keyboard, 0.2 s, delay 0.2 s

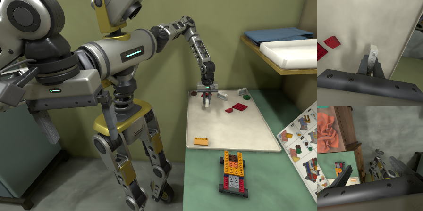R -169 209 271, 0 100 0, -100 0 2, 110. L 229 545 922, 0 100 0, -98 0 19, 15. Base. Camera 609, -5 51 86, 99 10 0

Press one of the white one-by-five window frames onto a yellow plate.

L> d2 r4 s45 x14
